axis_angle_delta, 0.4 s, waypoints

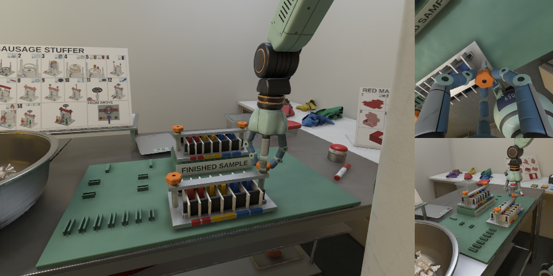R 329 -55 976, 0 0 -100, -94 -34 0, 30, tips 0 -22 146, 20 12 147, -20 12 147. Base. Camera -62 267 1225, 86 -36 -35, -38 -92 2

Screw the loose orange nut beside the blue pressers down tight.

rotation: 0.00 0.00 -1.00 17.0; gripper: 1.5; thumb: 0.0 0.6 -0.2; index: -0.9 -0.5 -0.4; middle: 0.9 -0.6 -0.4
base: 0.0 0.0 0.0
